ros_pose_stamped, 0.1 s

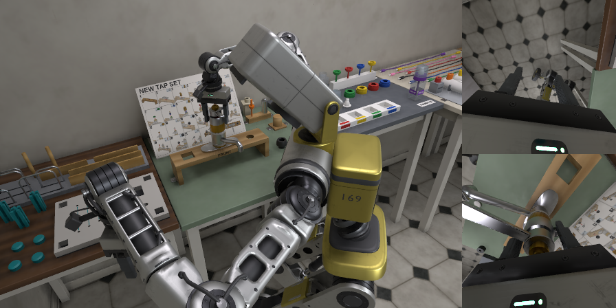R 407 -232 984, 0 0 -100, 100 1 0, 65. L 360 380 980, 0 0 -100, 29 -96 0, 65. Base. Camera -19 720 1535, 31 -77 -56, -94 -32 -8
right_pose: {position: {x: 0.4072, y: -0.2319, z: 0.9842}, orientation: {x: -0.705, y: -0.710, z: 0.001, w: 0.001}}
right_gripper: {position: 0.0652}
left_pose: {position: {x: 0.3598, y: 0.3801, z: 0.9803}, orientation: {x: -0.989, y: -0.145, z: 0.000, w: 0.000}}
left_gripper: {position: 0.0648}
base: {forward: 0.0000, left: 0.0000, turn_left: 0.000}

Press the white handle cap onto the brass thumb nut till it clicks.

right_pose: {position: {x: 0.4070, y: -0.2314, z: 1.0126}, orientation: {x: -0.706, y: -0.709, z: 0.001, w: 0.001}}
left_pose: {position: {x: 0.3597, y: 0.3802, z: 0.9803}, orientation: {x: -0.989, y: -0.145, z: -0.001, w: 0.000}}
